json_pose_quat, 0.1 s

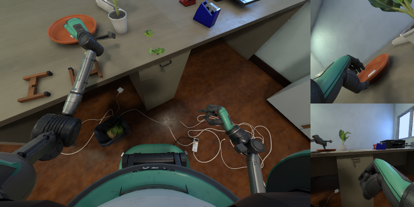R 351 -235 678, 42 71 -57, 86 -10 51, 0, tips 21 44 81, 18 47 124, 7 44 75, -10 40 66, -22 39 60. L 737 362 817, 53 50 -69, -57 -39 -72, 36, tips 15 -21 124, 22 -72 126, 4 -72 125, -12 -73 122, -28 -75 109. Base. Head -1 51. Camera 181 -2 1158, 41 -2 -91, -2 -100 1
{"right": {"position": [0.351, -0.235, 0.678], "rotation": [0.087, -0.585, -0.664, -0.457], "gripper": 0.000, "thumb": [0.021, 0.044, 0.081], "index": [0.018, 0.047, 0.124], "middle": [0.007, 0.044, 0.075], "ring": [-0.010, 0.040, 0.066], "little": [-0.022, 0.039, 0.060]}, "left": {"position": [0.737, 0.362, 0.817], "rotation": [0.372, -0.821, 0.410, -0.137], "gripper": 0.036, "thumb": [0.015, -0.021, 0.124], "index": [0.022, -0.072, 0.126], "middle": [0.004, -0.072, 0.125], "ring": [-0.012, -0.073, 0.122], "little": [-0.028, -0.075, 0.109]}, "base": [0.000, 0.000, 0.000], "head": [-0.024, 0.883]}

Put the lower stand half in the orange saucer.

{"right": {"thumb": [0.022, 0.044, 0.081], "ring": [-0.010, 0.040, 0.067]}, "left": {"position": [0.726, 0.351, 0.832], "rotation": [0.372, -0.822, 0.410, -0.136], "thumb": [0.015, -0.020, 0.124], "ring": [-0.012, -0.074, 0.122]}}
